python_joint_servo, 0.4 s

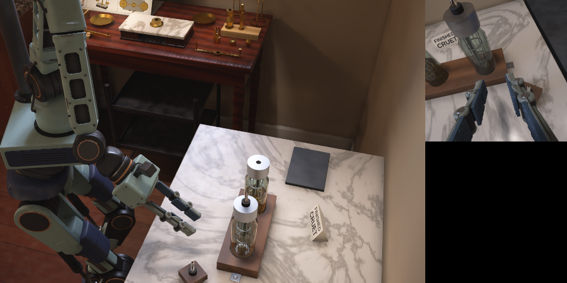R joints 51 21 -18 134 108 42 36, 361 -383 994, 72 -25 -65, -33 -94 -1, 34. Torso joints 377. Base. Camera 338 -1117 1869, 8 75 -66, 100 -10 1
arm.servo_j([0.897, 0.374, -0.309, 2.341, 1.878, 0.737, 0.624])
arm.gripper.move(0.034)
torso.move(0.377)
base.move(0.000, 0.000, 0.000)

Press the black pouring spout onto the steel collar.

arm.servo_j([0.967, 0.479, -0.304, 2.266, 1.944, 0.747, 0.590])
